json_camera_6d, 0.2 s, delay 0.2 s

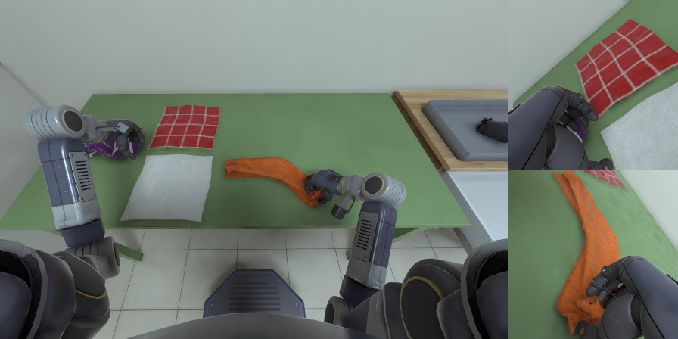R 204 85 660, -3 53 85, -62 -68 40, 32, tips 15 23 124, 21 70 125, 4 70 125, -12 66 122, -27 72 109. L -374 -68 623, 0 56 83, 0 83 -56, 52, tips 15 -14 124, 21 -80 125, 4 -80 125, -13 -81 122, -27 -83 109. Base. Head 0 56. Camera 1411, 0 -56 -83
{"right": {"position": [0.204, 0.085, 0.660], "rotation": [-0.786, 0.514, -0.343, -0.617, -0.678, 0.399], "gripper": 0.032, "thumb": [0.015, 0.023, 0.124], "index": [0.021, 0.070, 0.125], "middle": [0.004, 0.070, 0.125], "ring": [-0.012, 0.066, 0.122], "little": [-0.027, 0.072, 0.109]}, "left": {"position": [-0.374, -0.068, 0.623], "rotation": [1.000, 0.000, -0.004, -0.002, 0.828, -0.560], "gripper": 0.052, "thumb": [0.015, -0.014, 0.124], "index": [0.021, -0.080, 0.125], "middle": [0.004, -0.080, 0.125], "ring": [-0.013, -0.081, 0.122], "little": [-0.027, -0.083, 0.109]}, "base": [0.000, 0.000, 0.000], "head": [-0.001, 0.978]}

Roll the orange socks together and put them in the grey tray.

{"right": {"position": [0.202, 0.085, 0.664], "rotation": [-0.787, 0.511, -0.345, -0.616, -0.674, 0.408], "gripper": 0.019, "thumb": [0.015, 0.030, 0.124], "index": [0.021, 0.063, 0.125], "middle": [0.004, 0.063, 0.125], "ring": [-0.012, 0.058, 0.122], "little": [-0.027, 0.064, 0.109]}, "left": {"position": [-0.374, -0.069, 0.623], "rotation": [1.000, 0.000, -0.003, -0.002, 0.828, -0.561], "gripper": 0.052, "thumb": [0.015, -0.013, 0.124], "index": [0.021, -0.081, 0.124], "middle": [0.004, -0.081, 0.125], "ring": [-0.013, -0.081, 0.121], "little": [-0.027, -0.083, 0.109]}, "base": [0.000, 0.000, 0.000], "head": [-0.001, 0.978]}
